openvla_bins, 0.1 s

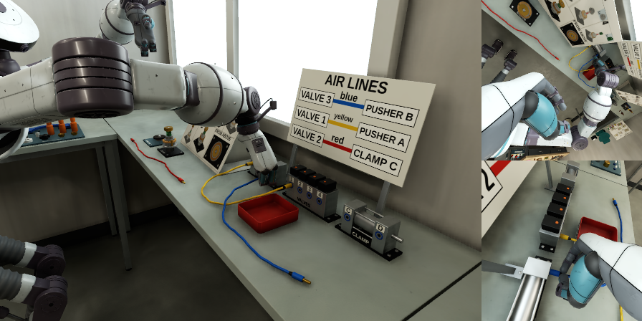R 70 57 990, 2 65 76, 36 71 -61, 0, tips 23 46 132, 28 67 134, 9 54 85. L -283 -388 970, 33 32 -89, -1 -94 -35, 25, tips 21 -35 153, 30 -81 155, 6 -81 155. Camera 1320, 0 -93 -37

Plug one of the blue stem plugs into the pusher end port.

127 128 127 128 128 128 31 128 126 128 128 129 128 128 129 130 128 128 128 128 128 128 54 128 128 128 128 128 128 128 128 128
